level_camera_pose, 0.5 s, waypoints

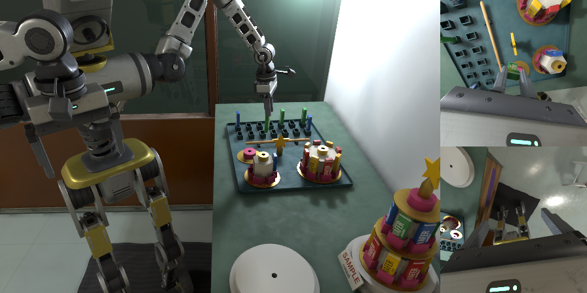R -244 305 438, 0 100 0, -82 0 -57, 110. L 169 508 1007, 13 99 -5, -35 0 -94, 25. Base. Camera 1525, -1 55 84, 100 2 0
R439576359500600500418500443110 L542627502513599495465500406025 B500500500

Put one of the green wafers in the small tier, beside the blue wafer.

L540627455508599488418500443023
